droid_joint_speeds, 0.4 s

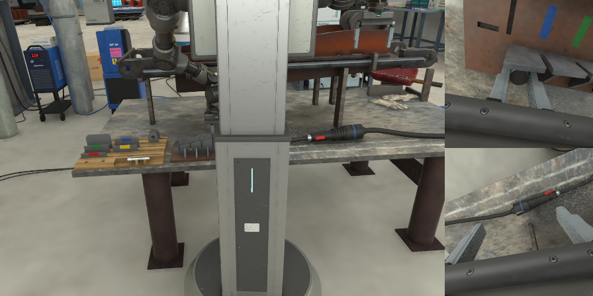R joints 141 72 -136 130 -84 13 143, 356 -462 463, 0 0 -100, 0 100 0, 110. L joints 51 18 -96 70 -59 -28 144, 444 163 42, -1 0 -100, -13 99 0, 26. Torso joints 789. Base. Camera -1046 3 678, 90 8 -42, 8 -100 -4

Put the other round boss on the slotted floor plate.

[0.01, 0.00, 0.00, 0.00, 0.00, 0.01, 0.00, 0.00, 0.00, -0.03, -0.07, -0.07, 0.08, 0.05, -0.02, 1.00, -0.002, 0.000, 0.000, 0.000]
